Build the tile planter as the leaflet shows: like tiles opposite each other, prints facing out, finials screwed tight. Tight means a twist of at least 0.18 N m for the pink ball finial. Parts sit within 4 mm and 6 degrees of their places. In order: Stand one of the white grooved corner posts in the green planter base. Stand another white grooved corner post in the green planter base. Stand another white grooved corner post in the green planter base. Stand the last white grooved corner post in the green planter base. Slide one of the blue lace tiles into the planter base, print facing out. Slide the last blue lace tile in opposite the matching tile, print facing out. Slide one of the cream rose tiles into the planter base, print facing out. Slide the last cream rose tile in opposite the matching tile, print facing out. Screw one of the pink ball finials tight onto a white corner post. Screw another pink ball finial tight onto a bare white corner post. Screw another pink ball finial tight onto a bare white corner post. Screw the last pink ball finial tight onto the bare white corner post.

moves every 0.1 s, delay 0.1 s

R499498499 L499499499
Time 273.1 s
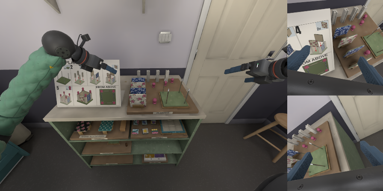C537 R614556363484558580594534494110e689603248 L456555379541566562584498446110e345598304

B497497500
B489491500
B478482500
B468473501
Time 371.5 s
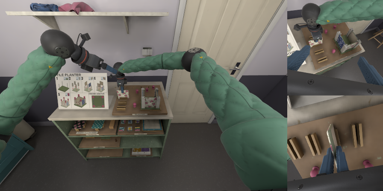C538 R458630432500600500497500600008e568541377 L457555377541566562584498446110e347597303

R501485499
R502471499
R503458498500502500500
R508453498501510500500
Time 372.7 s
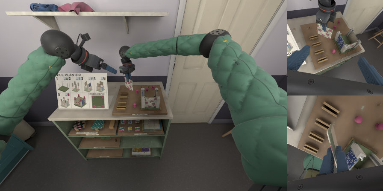C538 R477601431500600500583500556008e586521371 L456555377542566562584498446110e346597302

R522489498500533500500
R524490499500534500500
R523490499500534500500
R523490499500534500500
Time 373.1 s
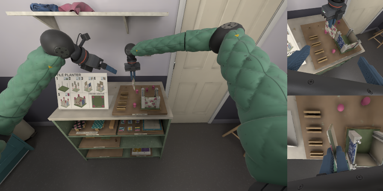C538 R485598431500600500599500514008e593516369 L456555377542566562584498446110e346597303

R523490498500534500500e508493496
R523489498500533500500e507490495
R522489498500533500500e507493496
R522490498500534500500e507495496
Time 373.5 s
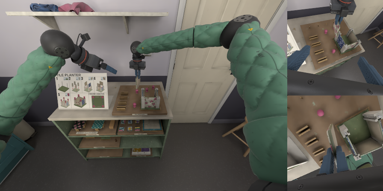C538 R494594431500600500593500463008e600510365 L456555377541566562584498446110e346597302

R523491499500534500500
R523491499500534500500
R522492498500533499500
R522494498500534499500
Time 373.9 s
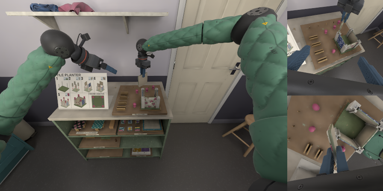C538 R504591431500600500562500422008e607505360 L456555378541566562584498446110e346597303

R522496498500534500500
R522500498500532500500e505497497
R521505498500531500500e503498498
R516510499500525500500e500503501
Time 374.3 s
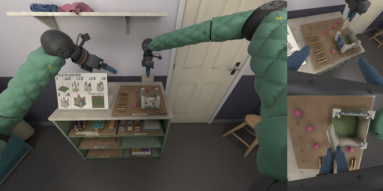C538 R514592431500600500517500401008e612502357 L456555378541566562584498446110e346597303

R510513499500515500500
R505512498500507500500
hold
hold
